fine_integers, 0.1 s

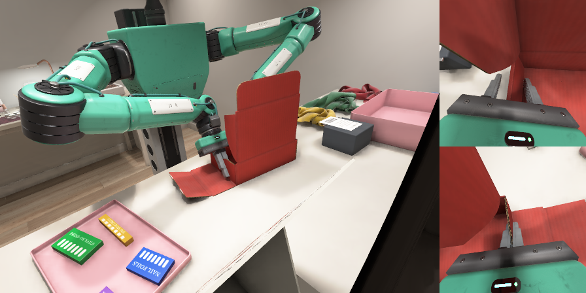R 514 -104 803, 58 -11 -81, -18 -98 0, 2. L 557 128 817, 66 8 -75, -21 -94 -28, 50. Base. Camera 940 -463 1184, -69 55 -46, 66 75 -9
51355,-10427,80271,29223,-2591,9543,236,55696,12780,81671,-27308,4364,-10092,5028,0,0,0

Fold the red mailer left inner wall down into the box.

51327,-10564,79296,29188,-2559,9480,0,55839,12928,81121,-26771,4512,-10108,5016,-2,-9,-2
